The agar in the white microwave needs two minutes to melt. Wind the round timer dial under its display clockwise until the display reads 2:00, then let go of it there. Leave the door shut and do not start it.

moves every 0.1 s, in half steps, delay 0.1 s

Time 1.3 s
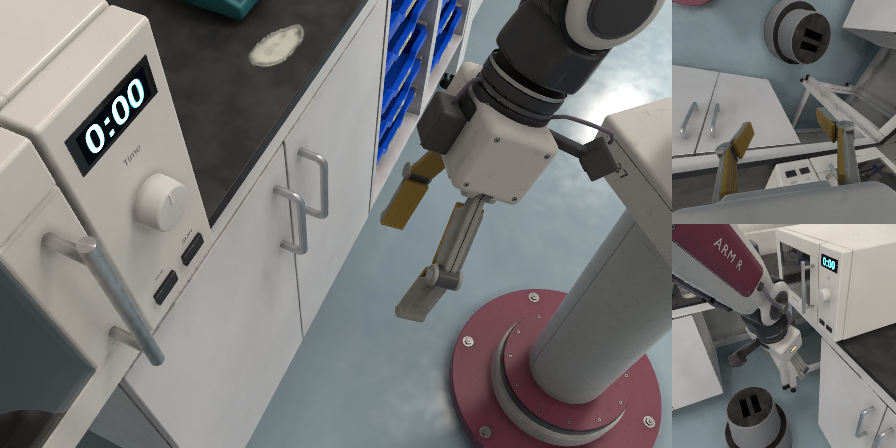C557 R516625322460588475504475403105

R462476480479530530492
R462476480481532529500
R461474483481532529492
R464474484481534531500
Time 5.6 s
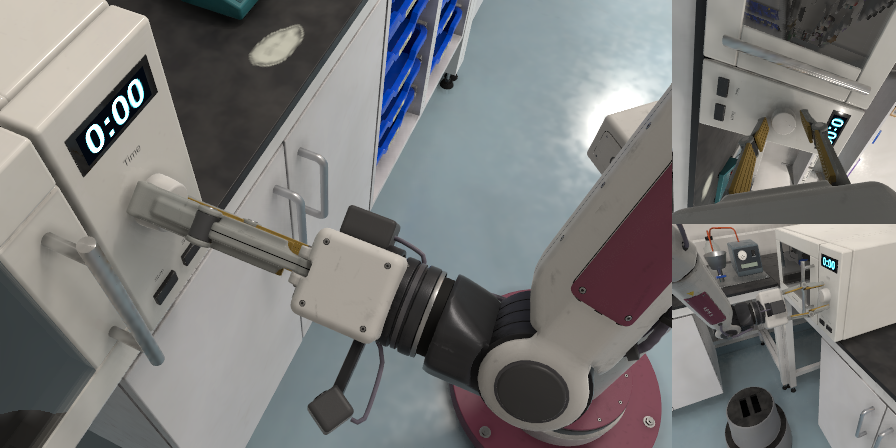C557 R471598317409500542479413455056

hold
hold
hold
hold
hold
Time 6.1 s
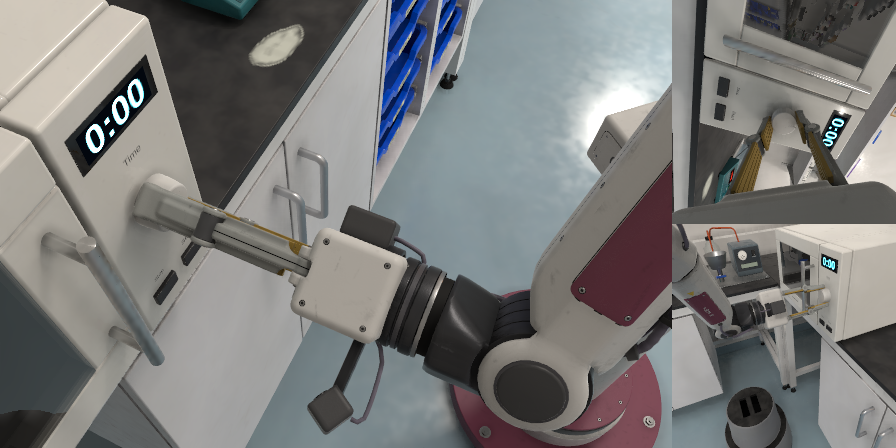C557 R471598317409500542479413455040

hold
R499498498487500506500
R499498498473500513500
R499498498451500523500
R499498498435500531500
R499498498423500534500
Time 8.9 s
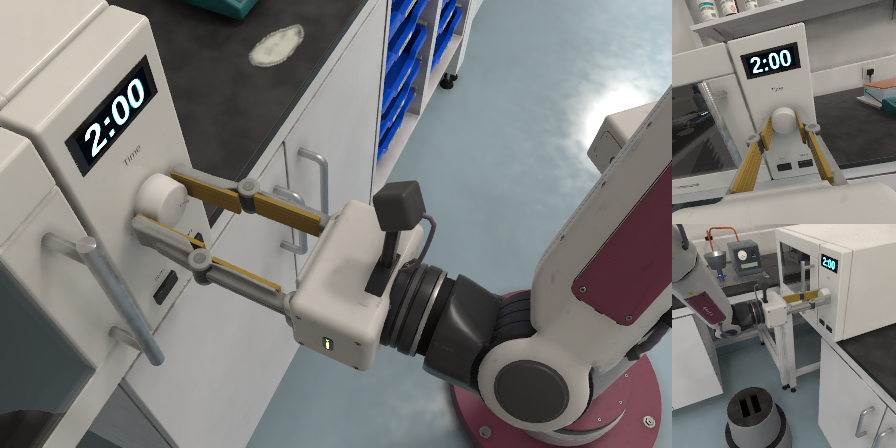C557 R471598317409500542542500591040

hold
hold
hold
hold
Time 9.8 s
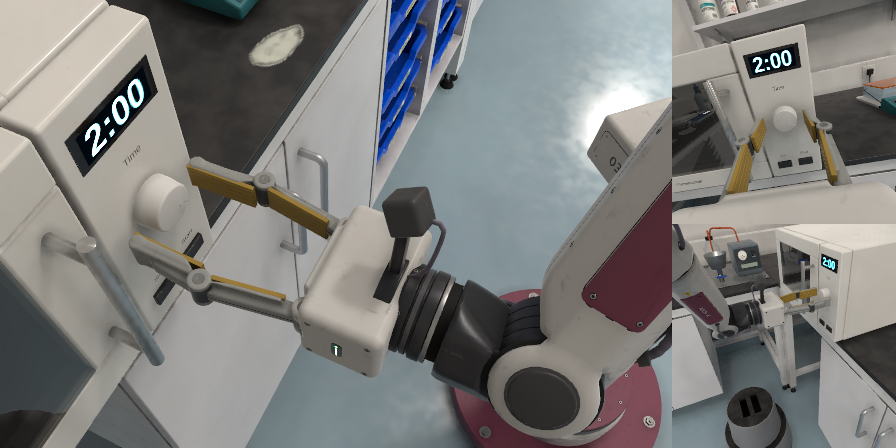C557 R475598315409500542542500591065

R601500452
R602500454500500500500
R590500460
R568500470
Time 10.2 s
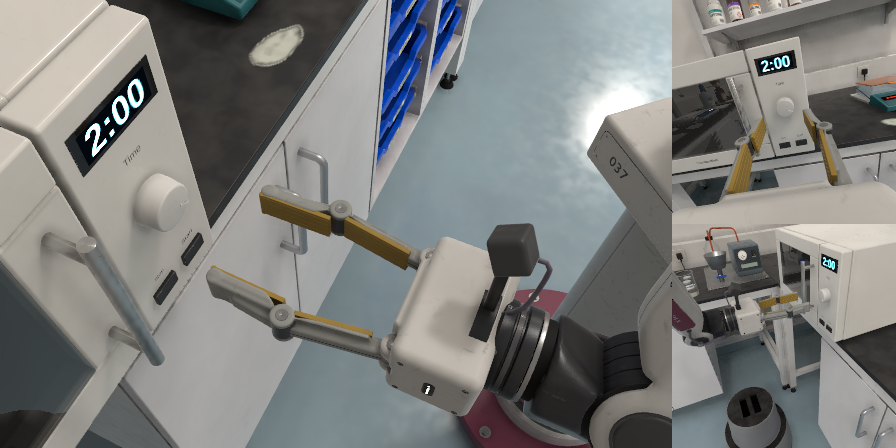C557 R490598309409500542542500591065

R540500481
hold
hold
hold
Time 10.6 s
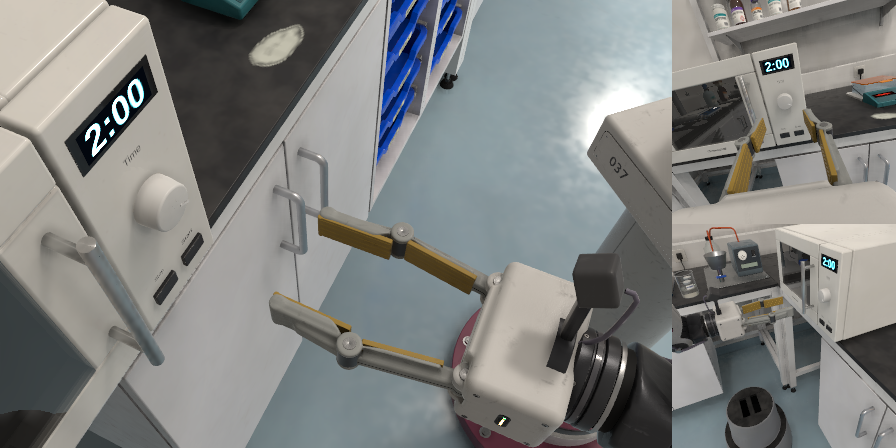C557 R499598305409500542542500591065

hold
hold
hold
hold
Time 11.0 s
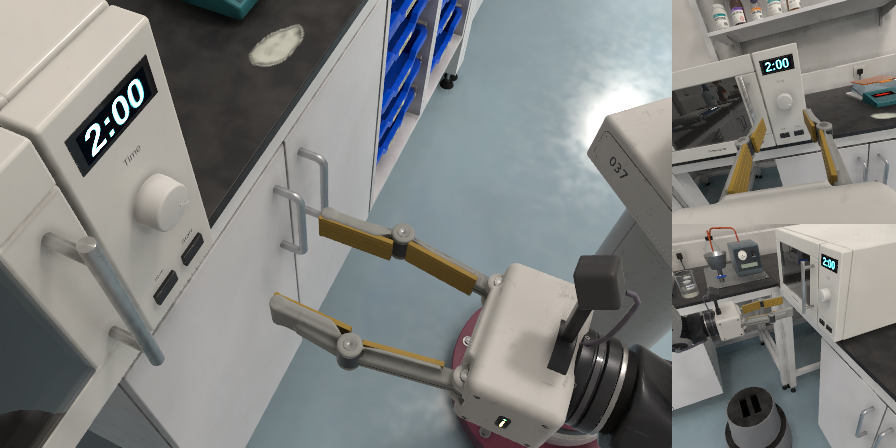C557 R498598305409500542542500591065

hold
hold
hold
hold
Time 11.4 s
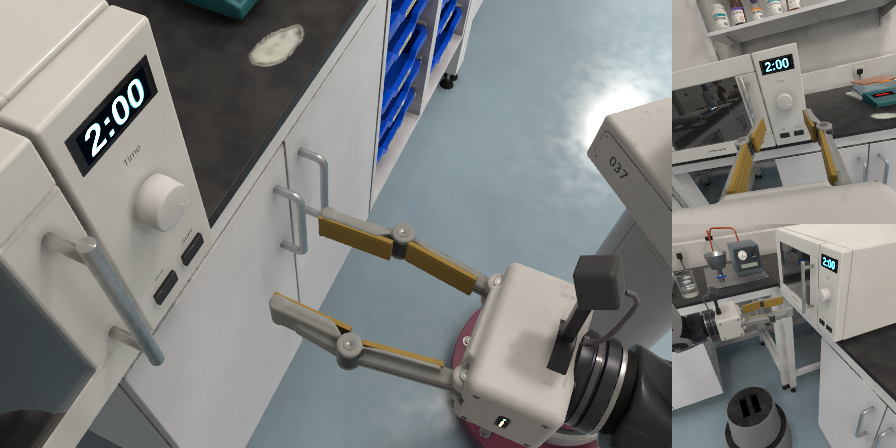C557 R498598305409500542542500591065

hold
hold
hold
hold
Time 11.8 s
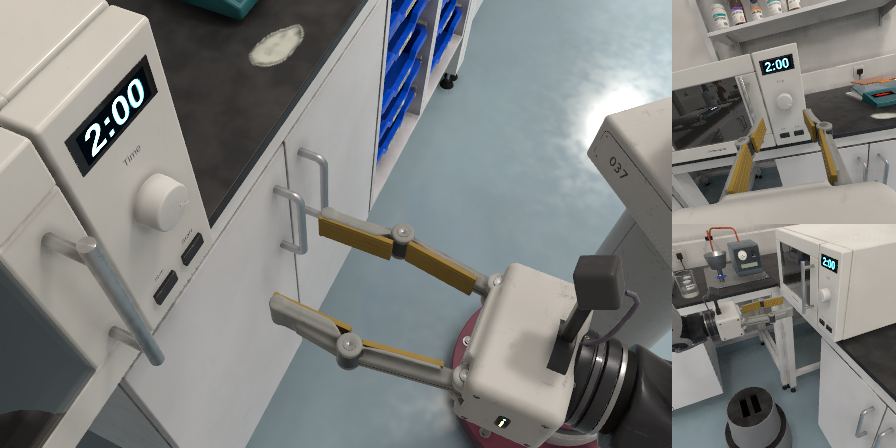C557 R498598305409500542542500591065

hold
hold
hold
hold
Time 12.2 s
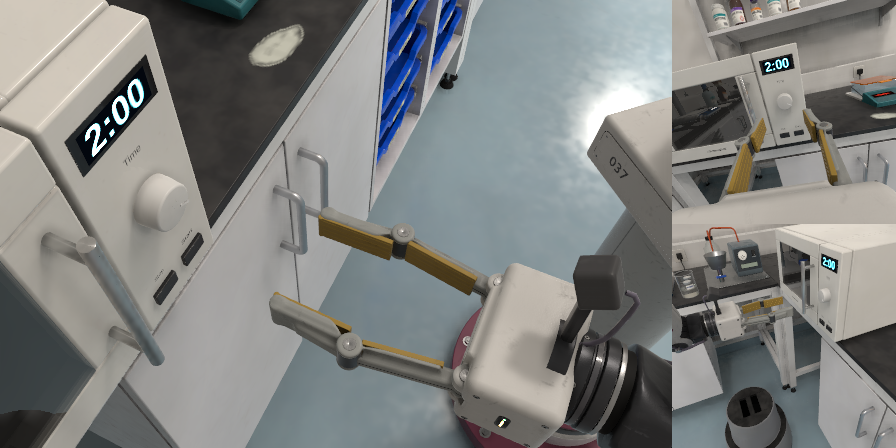C557 R498598305409500542542500591065

done
